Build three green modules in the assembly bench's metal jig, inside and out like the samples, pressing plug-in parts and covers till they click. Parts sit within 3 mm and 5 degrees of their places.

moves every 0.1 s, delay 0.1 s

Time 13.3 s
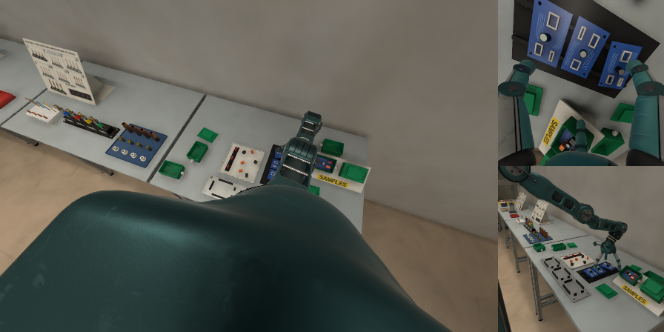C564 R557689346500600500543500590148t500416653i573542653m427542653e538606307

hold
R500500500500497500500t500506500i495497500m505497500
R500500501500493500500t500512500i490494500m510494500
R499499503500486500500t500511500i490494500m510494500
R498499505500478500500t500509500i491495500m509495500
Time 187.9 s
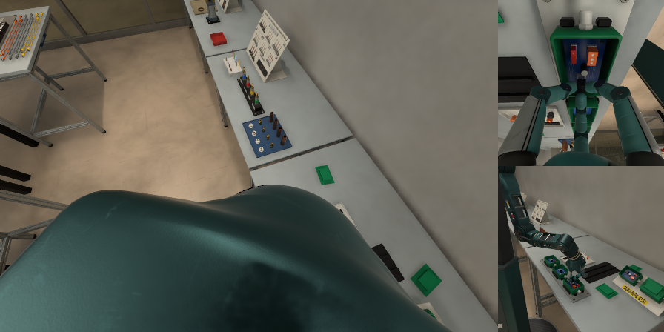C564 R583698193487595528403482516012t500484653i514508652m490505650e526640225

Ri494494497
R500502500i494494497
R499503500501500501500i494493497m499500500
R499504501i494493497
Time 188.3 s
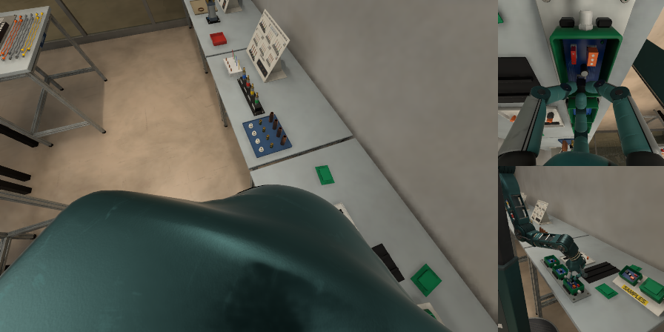C564 R583699193487595528403482516012t500484653i514508653m491505650e526640225

R499503501i494493497
R499503501i494494496m501499499
R500503500i494494496
Ri494494496
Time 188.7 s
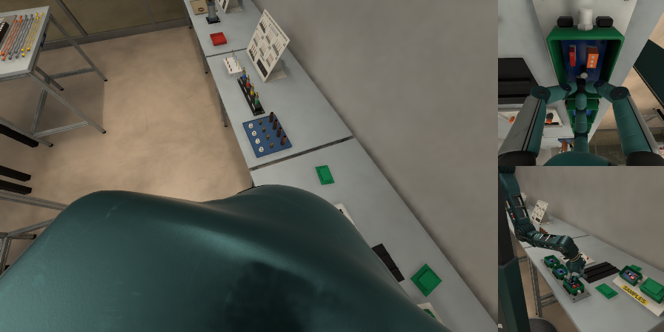C564 R583700193486595529403481516012t500484653i514508653m491505649e526639225

Ri494494496
Ri495493497m500500501
Ri495494497
Ri495494497
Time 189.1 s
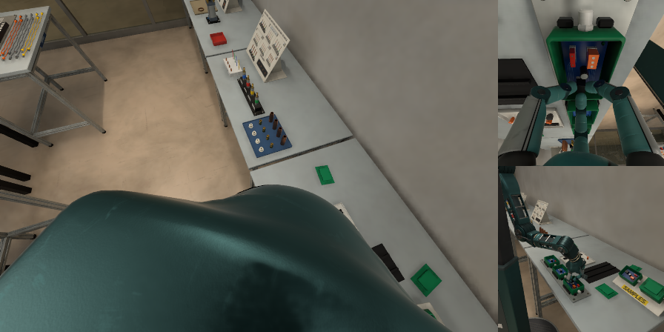C564 R583700193486595529403481516012t500484653i514508653m491505650e526639225

Ri495493497
Ri495494497
Ri495494497
Ri494493496m500500499
Ri494493496
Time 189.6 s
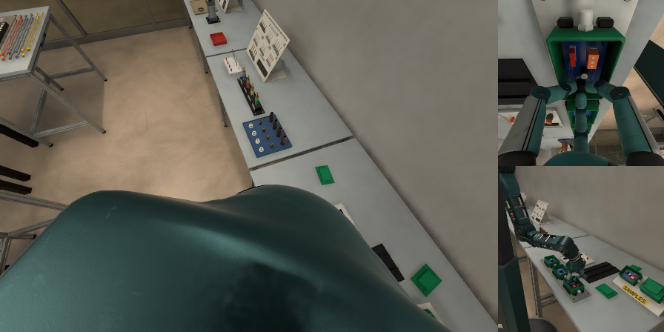C564 R583700193486595529403481516012t500484653i514508653m491505650e526639225

Ri495494497
Ri495494497
Rt500502499i498497499
Rt500499500i500500499
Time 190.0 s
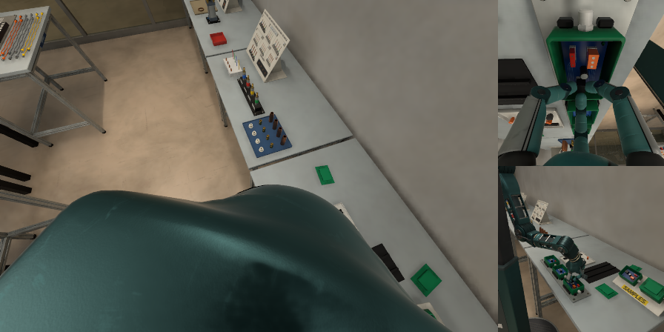C564 R583700193486595529403481516012t500484653i514508653m491505649e526639225

R500499500i501500500m499501500
Rt500498500i501501500
Rt500498500i502501500m497502501
Rt500497500i503502500m497502501
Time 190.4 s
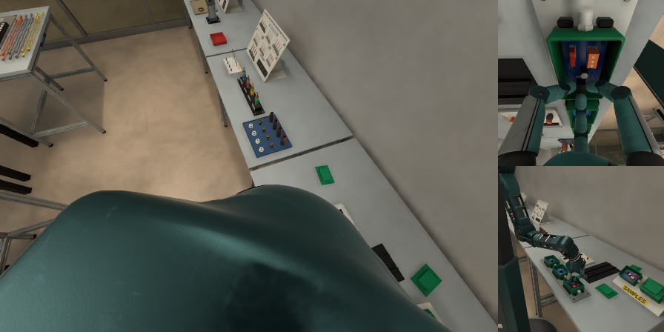C564 R583700193486595529403481516015t500482653i516509653m490506649e526639225

hold
Rt500497500
R500500500
hold
R500500500
R500499500
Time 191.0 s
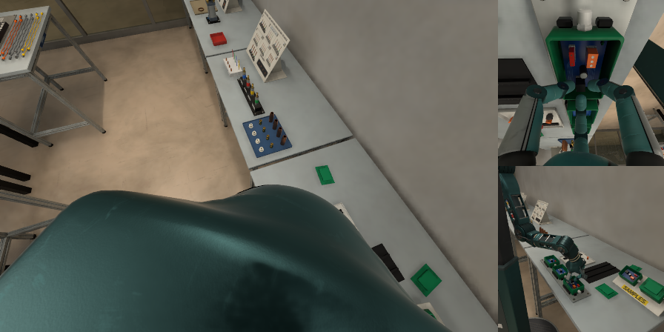C564 R583700193486595529403481516021t500480652i518511653m487507650e526639225

R500497500t500497501
R500495500
R500493500t500499500
R500493500t500501500m499501501
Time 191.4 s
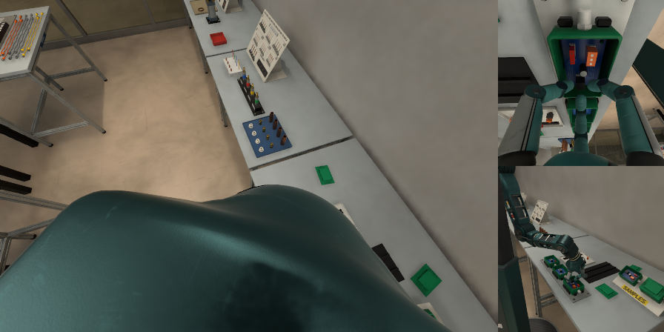C564 R583699193486595529403481516023t500477653i518511653m487507650e526639225

R500495500m497502502
Rt500502500m496502502
hold
Rm497502501
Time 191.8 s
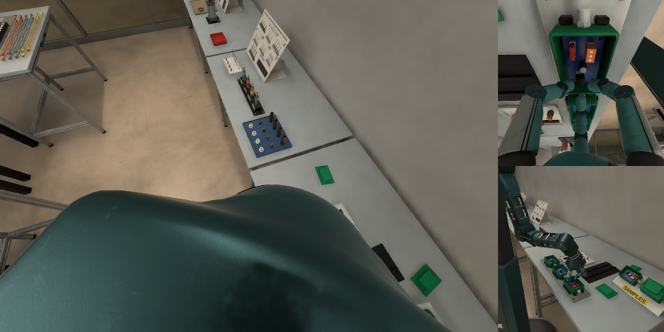C564 R583697193486595529403481516024t500479653i518511653m485509652e526639225

hold
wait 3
R500499501498500499500t500504500i496498500m503498500
R500499501495500497500t500506500i495497500m504498500
R499500501492500496500t500506500m504498500
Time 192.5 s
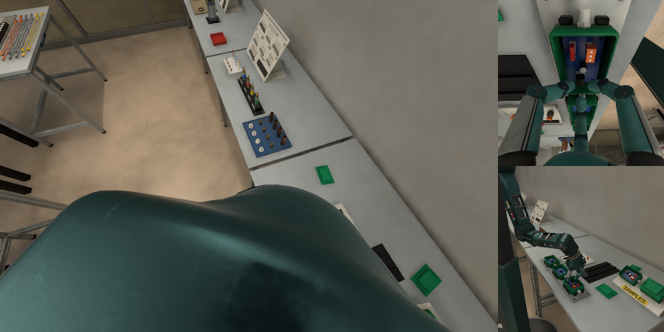C564 R583697193487595528403482516024t500480653i518510653m483510652e526640225

R499500500491500496500t500506500i495497500m504497500
R500500501491500496500t500506500i495497500m504497500
R500500501490500495500t500506500i495497500m504497500
R500500501490500495500t500506500i494497500m505497500
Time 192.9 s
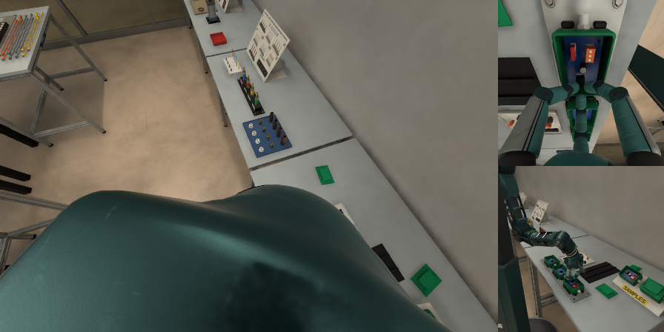C564 R583697192492598517402489518010t500488653i512507653m487507653e521642230

R500500501491500496500t500506499i494497499m505497500
R500500500492500497500i495497499m505497500
R500500500493500497500t500503499m505497499
R500503500t500505498i494496497m505497497
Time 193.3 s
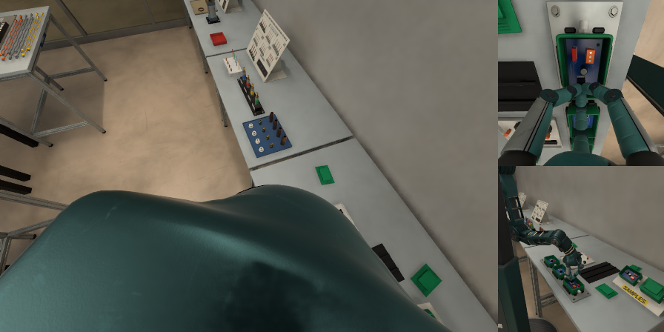C564 R583697192498600503402498519000t500493653i508504654m492505653e516643236

R500506500t500506497i493496496m505497496
R500508500
R500509500m505497497
R499512500t500511494i487492492m512493493
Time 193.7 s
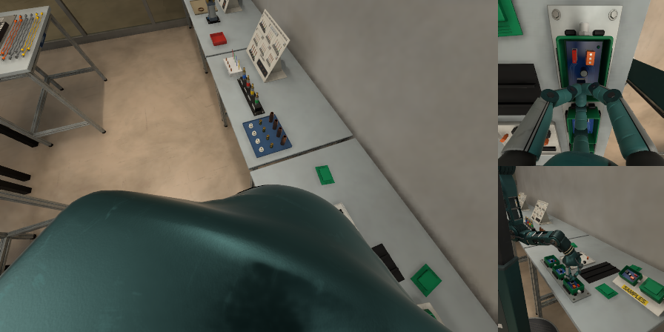C564 R583698192500600500402500519000t500494653i507504653m492504653e515643237

R499514501t500517490i480488486m519489487
Rt500518489i478487484m521488485
Rt500518490i478487485
hold
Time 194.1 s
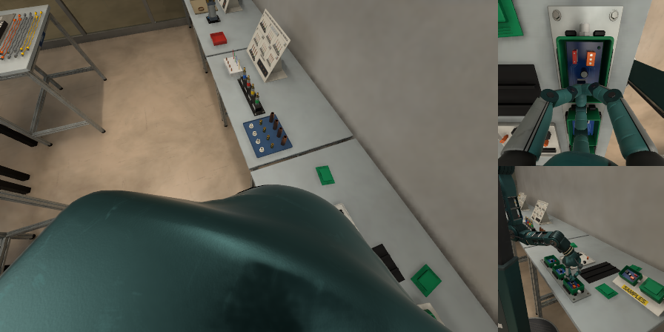C564 R584699191501600499402501519000t500494652i506504652m494504652e516643236

hold
R499507501t500515491i481489487m518490488
R499500501501499501500t500505496i491495494m508495494
R500489505501498501500t500493499i504502499m497502499
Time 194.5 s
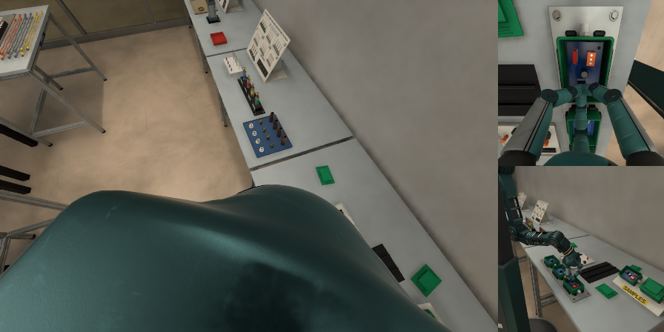C564 R584699192501600499402501519000t500494652i506503652m494504652e516643237

R502478511500495500500t500490500i508505500m492504500
R504479525500487500500m493504501
R505489541501479500500
R508499551501474500500
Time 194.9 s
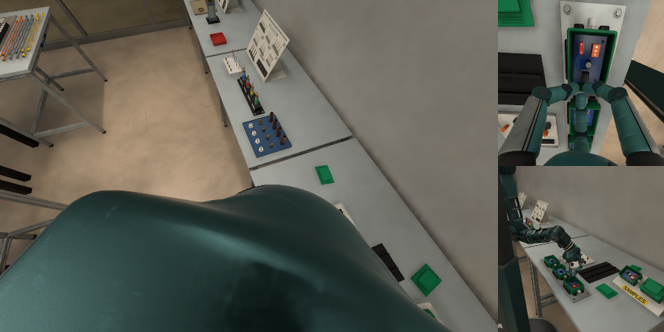C564 R584692197501600500400501509011t500485652i512507652m488507652e513643239

R511504555501471499500
R511506557501470499500
R510506558502470499500
R510506558502470499500
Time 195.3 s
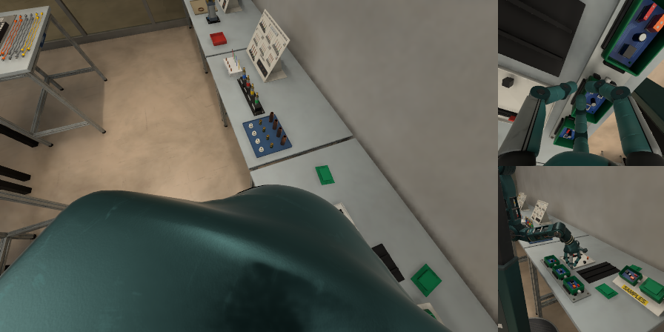C564 R588693220501600500405501470016t500484652i514508652m486508652e511644241

R510506558502470500500
R511505558502470500500
R512505558502470500500
R512506558502470500500
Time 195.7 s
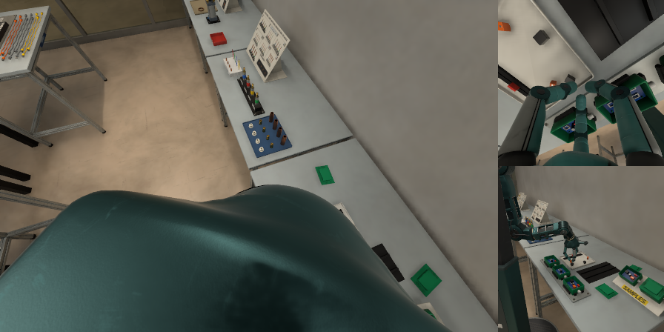C564 R592695244500600502426502432016t500484652i514508652m486508652e514643242

R511506557502470500500
R510505556502471500500
R510504551502474500500
R507503538502480500500
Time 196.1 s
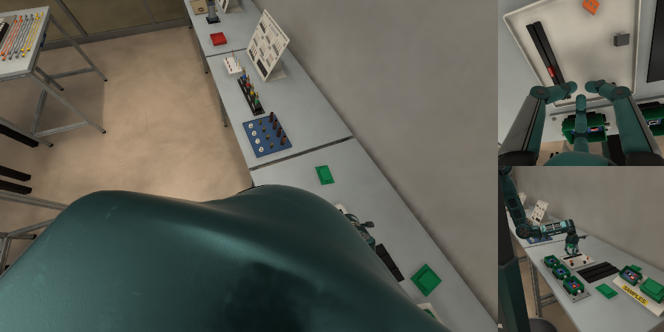C564 R596698268499600503461502408016t500484652i514508652m486508652e524642245

R505502524502488500500
R502501511502494500500
hold
R500500499
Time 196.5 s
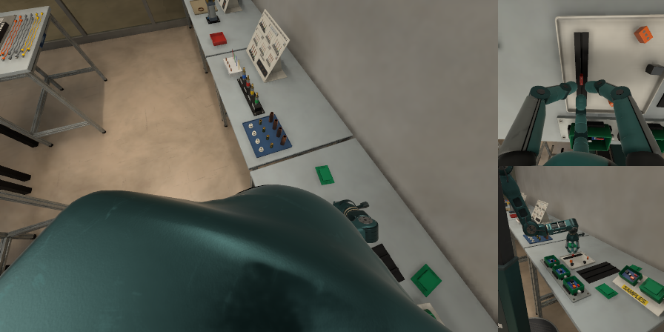C564 R598699279498600504481504402016t500484652i514508652m486508652e531640248

hold
hold
hold
hold
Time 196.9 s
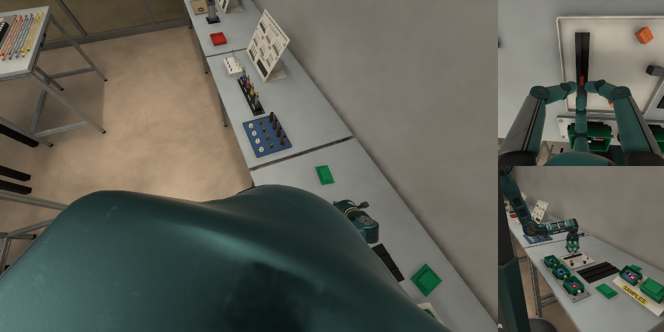C564 R599699279498600505481505402016t500484652i514508652m486508652e531640248

hold
R500504500
R500508500500501500500
R500513500
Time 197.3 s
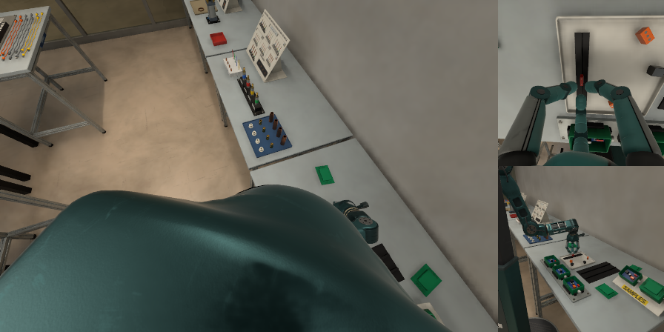C564 R599700279498600505481505402016t500484652i514508652m486508652e531640248

R500516500499501500500
R500512501
R500506501
R500502500
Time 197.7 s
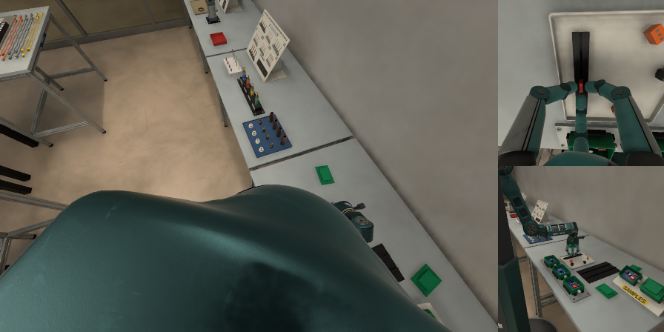C564 R599705279498600504480504402016t500484652i514508652m486508652e532640248

hold
R500500500
hold
Rt500503500i498499500m502499500
Rt500505500i496498500m504498500
hold
Rt500505500i496498500m504497500
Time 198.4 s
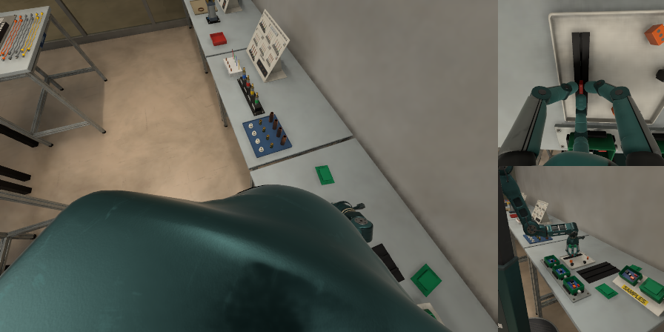C564 R599705279498600504480504402012t500486652i513507652m487507652e532640248

Rt500505500i496497500m504497500
Rt500501499i498499499m502499499
Rt500503497i494497496m506497496
Rt500505497i493496495m507496495
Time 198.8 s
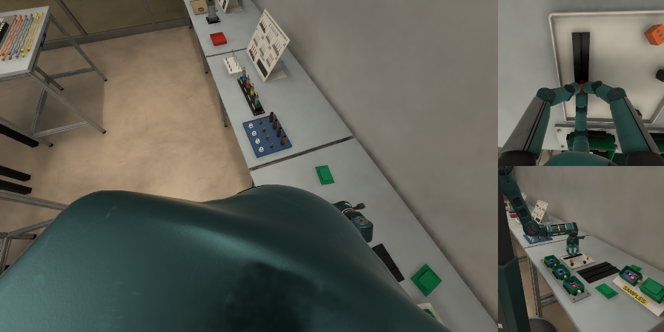C564 R599705279498600504480504402006t500490653i511506653m490506653e532640248

Rt500506497i493496496
Rt500504499i496498498m501499500
Rt500504498
Ri496497498
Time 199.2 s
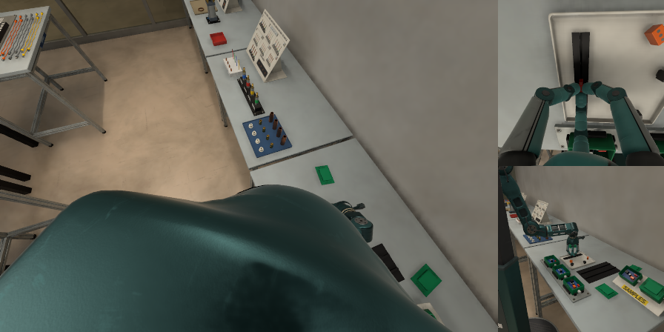C564 R599705279498600504480504402003t500490652i510506652m493504651e532640248

Ri496497498
hold
hold
R500499500
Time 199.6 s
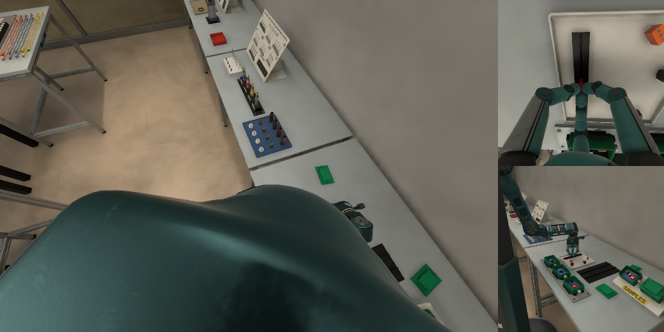C564 R599705279498600504480504402004t500490652i510506652m493504651e532640248

R500496500i496496497
R500491500i496496497
R500487500i496496497
R500487500i496496498m501499500
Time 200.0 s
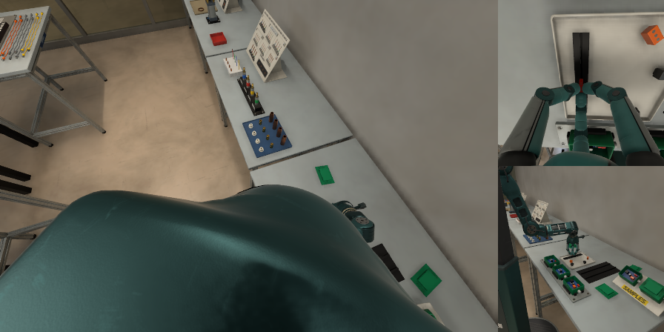C564 R599703279498600504480504402004t500490652i510506652m493504651e531640248

R500490500i496496498m500499500
R500495500i496496498
Ri496495498
Ri496495497
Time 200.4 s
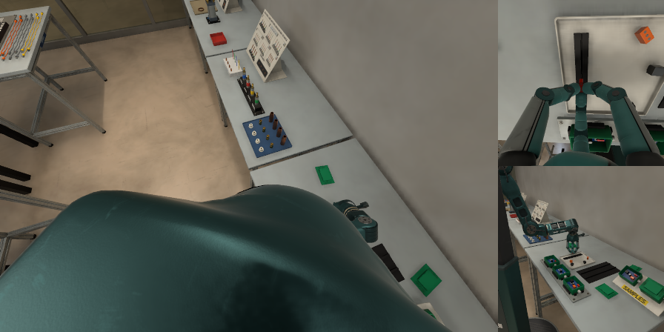C564 R599699279498600504480504402004t500490652i510506652m492504652e531640248

Rt500505498i496495497
R499500499501501500500i496495497
R498499496501504500500i496495498
R496498490500507500500i496495498
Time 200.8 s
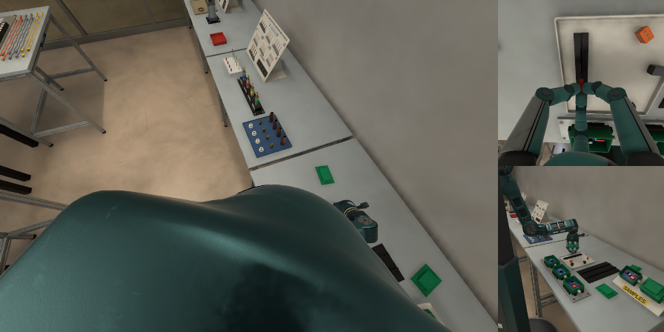C564 R598699279498600505479505402004t500490652i510506652m492504652e531640248

R492496480500515500500i496495498
R488494470501522499500i496495497m500499500
R485493463501527499500i496495497
R484492460501529499500t501506497i495494496m501499499
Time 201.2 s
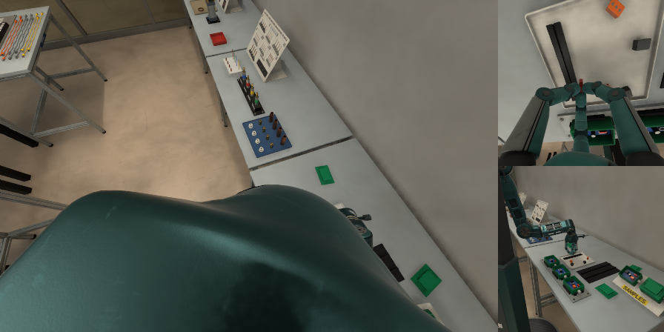C564 R595698269500600506456506410004t500490652i510506652m492505652e523642245

R484492460501530499500i495494496m502498498
R485492460501530499500i494494496m502498498
R485492460500530500500i495494496
R485493460500530499500i495494496m501498499
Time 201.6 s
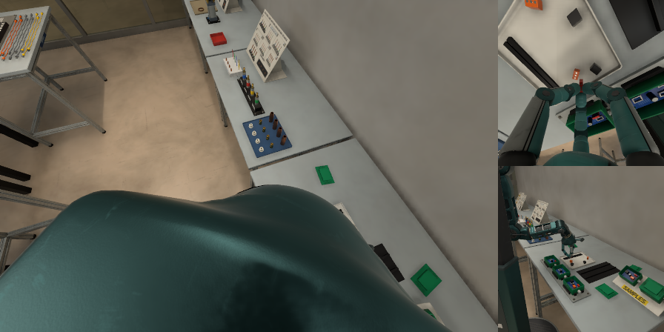C564 R589694253505600508423509437003t500490652i510505652m493504651e508644243

R485495460500530499500i495494496
R484497459500529499500t501506497i495494497m501499500
R484498460499529499500t501506497i495494497m501499500
R485500461499530499500t501506497i495494497m501499500
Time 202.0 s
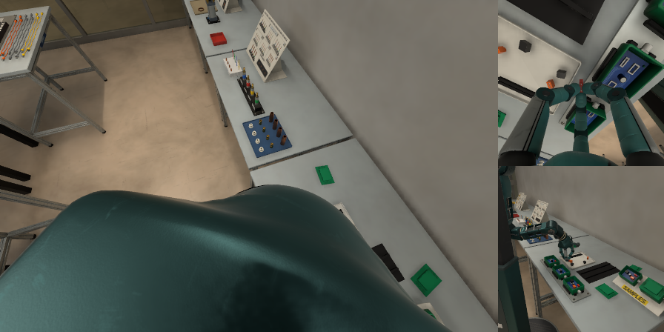C564 R582692236509599506404510476004t500490652i510506652m492504652e498643246

R486502463499528499500t501506497i494493496m501499499
R487506466499525499500t501506497i494493496m501499499
R491512476499517500500t501506497i495493496m501499499
R495517487499510500500t501506497i495493496m501499499
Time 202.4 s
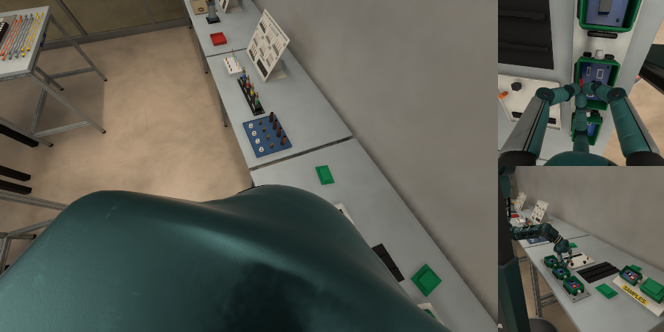C564 R577693221512599502402512513003t500490652i510506652m492504651e493642250

R498516495t501505498i496494497m500499500
R499511499t500504498i497496498m500499500
R500505500i497496498m500499500
Ri496495498m500499500
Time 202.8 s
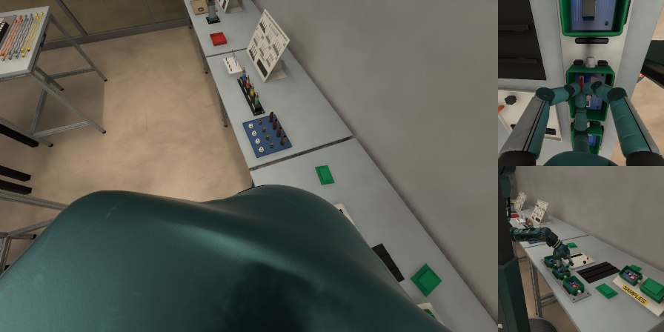C564 R576699219512599501403512519004t500490652i510506652m492505652e492642251

Rt500505498i496495498m500499500
Ri496495498m500499500
Ri496495497m500499500
Ri496495497m500499500
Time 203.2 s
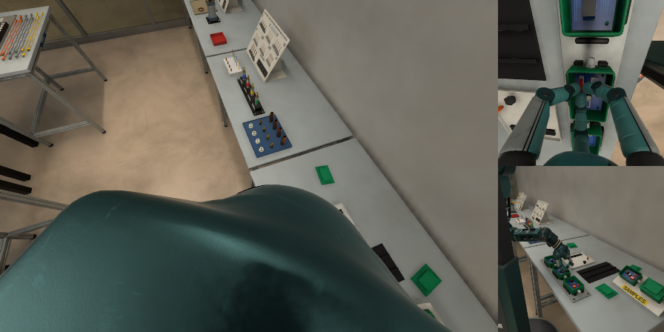C564 R576699219512599501403512519004t500490652i510506652m492505652e492642251

Rt500504498i496496497m503498498
Ri496496498
Ri497496498m501499499
Ri497496498
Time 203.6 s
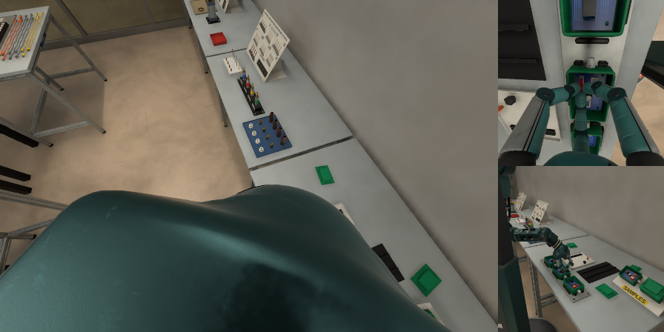C564 R576699219512599501403512519004t500490652i510506652m493504651e492642251

Ri496495497
R500501500i496495497
R500502500499500500500i496495497
R500504501i496495497
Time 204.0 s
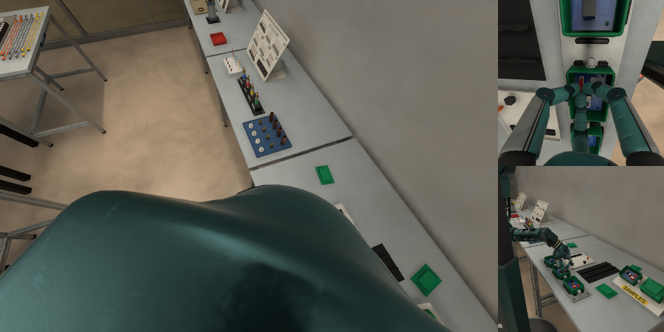C564 R576699219512599500403512519004t500490652i510506652m492504651e492642251

R500504501499500501500i496495497
R500504501i496495497
R500503501499500500500i496495498
R500503500i496495498
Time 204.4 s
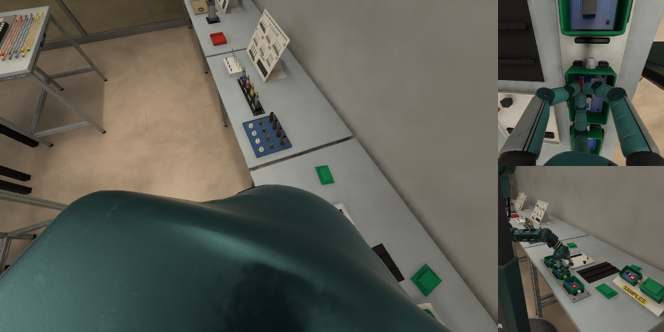C564 R576701219512599499402512518004t500490652i510506652m492504651e492642250

Ri496495498
Ri496495497
Ri497495498
Ri497495497
Ri497495498
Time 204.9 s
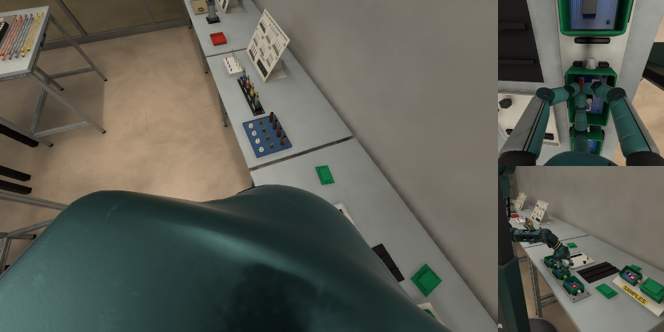C564 R576701219512599498402512518004t500490652i510506652m492504651e492642250

Ri497495498
Ri497495498
Ri496495498
Ri497495498
Ri497495498
Ri497495497
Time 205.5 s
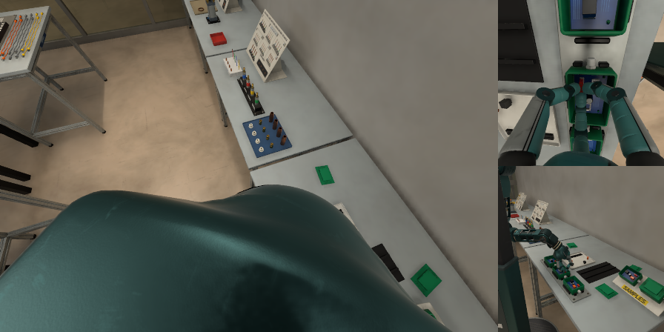C564 R576701219512599498402512518004t500490652i510506652m492504651e492642250

Rt500504498i497497498
Rt500501500i499499500m501500500
R500500500t500499500i501500500m499500500
Rt500498500i501501500m499501500
R500500500t500498500i502501500m498501500
Rt500497500i502501500m497502500
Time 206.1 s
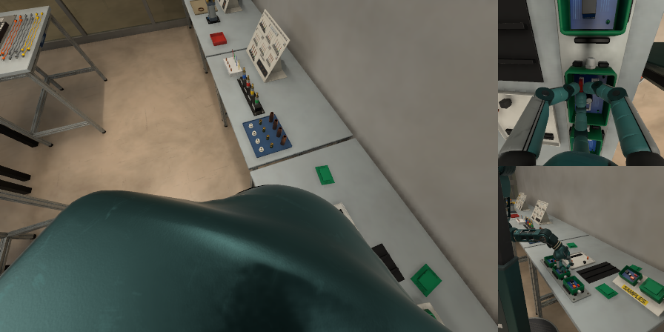C564 R576701219512599498402512518006t500489652i511506652m492505651e492642250

Rt500496500i502501500
Rt500496500
hold
R500499500t500497501
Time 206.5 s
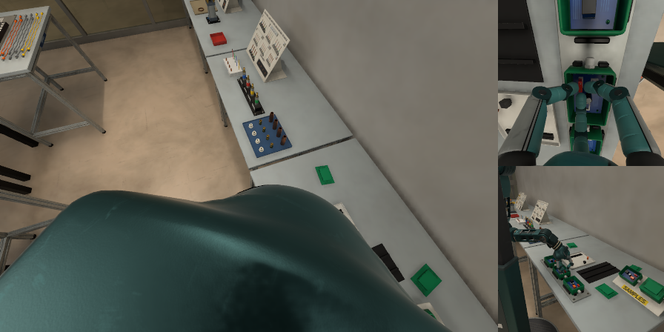C564 R576701219512599498402512518010t500487652i513507652m490506651e492642250

R500498500t500497501m498501500
R500496500t500497501
R501494500t500497501
R501493500
